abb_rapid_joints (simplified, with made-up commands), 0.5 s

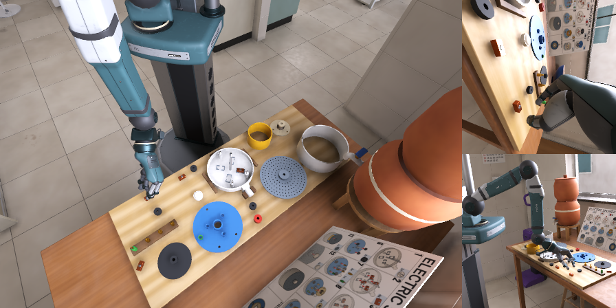R joints -14 58 126 -55 -54, 537 100 74, 52 -37 -77, 58 81 0, 16, tips 15 25 124, 15 69 125, 6 44 74. Torso joints 728. Base. Camera 732 419 748, -51 -10 -86, -23 97 2
MoveAbsJ [-14.1,57.6,125.7,-55.1,-54.1], v10, fine, tool0;
g_MoveTo 16.1;
Set_thumb [14.7,25.1,124.2];
Set_index [15.4,68.7,125.4];
Set_middle [6.1,43.8,74.2];
Set_torso [728.1];
Set_base [0.0,0.0,0.0];

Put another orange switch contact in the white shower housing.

MoveAbsJ [-14.0,60.3,124.0,-56.2,-54.2], v30, fine, tool0;
g_MoveTo 8.1;
Set_thumb [14.8,28.5,123.1];
Set_index [15.4,64.2,124.5];
Set_middle [6.1,42.8,74.2];
